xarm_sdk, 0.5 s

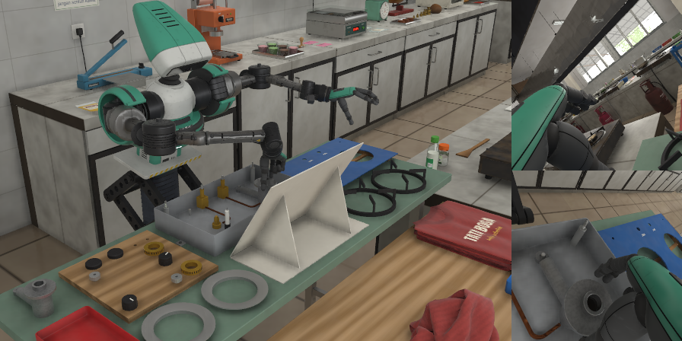R 485 27 90, -7 -6 -100, -51 86 -1, 92, tips 15 -6 124, 24 100 125, 7 100 125, -10 40 66, -22 39 60. L 556 495 222, 64 30 -71, -64 -30 -71, 96, tips 15 12 123, 21 -106 124, 4 -106 125, -13 -107 122, -28 -104 102. Base. Camera 1584 -1305 872, -60 70 -40, 76 65 0
right.set_servo_cartesian([484.9, 26.5, 89.6, -179.2, -5.3, -149.7])
right.set_gripper_position(812)
right.move_thumb(15.2, -6.5, 124.2)
right.move_index(23.9, 100.4, 125.1)
right.move_middle(6.6, 100.1, 125.0)
right.move_ring(-9.8, 40.3, 65.9)
right.move_little(-21.6, 39.1, 59.5)
left.set_servo_cartesian([556.3, 495.0, 222.4, -134.9, -0.2, -64.6])
left.set_gripper_position(850)
left.move_thumb(15.1, 12.0, 123.1)
left.move_index(21.1, -105.7, 124.2)
left.move_middle(4.0, -106.2, 125.3)
left.move_ring(-12.5, -106.9, 121.5)
left.move_little(-28.1, -104.4, 102.2)
base.move(0.0, 0.0, 0.0)

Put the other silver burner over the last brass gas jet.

right.set_servo_cartesian([482.5, -5.7, 132.8, -179.6, -5.0, -149.7])
right.move_thumb(15.3, -6.6, 124.2)
right.move_index(23.8, 100.4, 125.1)
right.move_middle(6.5, 100.6, 125.0)
right.move_ring(-9.8, 40.7, 65.5)
right.move_little(-21.3, 39.1, 59.6)
left.set_servo_cartesian([556.2, 495.1, 222.4, -134.9, -0.2, -64.6])
